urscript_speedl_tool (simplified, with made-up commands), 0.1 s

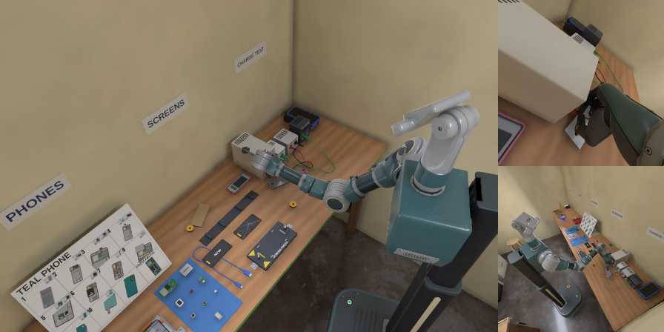R 19 1189 1074, -7 100 5, 66 1 75, 0, tips 17 39 106, 19 54 110, 7 45 63, -10 43 56, -22 42 51. Base. Camera 1226, -5 72 69, 100 7 0

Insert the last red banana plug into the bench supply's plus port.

speedl(in_tool([0.013, 0.001, 0.008, 0.00, 0.00, 0.00]), a=5)
rq_move(255)
set_thumb([0.012, 0.063, -0.051])
set_index([0.014, -0.066, -0.060])
set_middle([0.000, 0.000, 0.000])
set_ring([0.000, 0.000, 0.000])
set_little([0.000, 0.000, 0.000])
set_base([0.000, 0.000, 0.00])
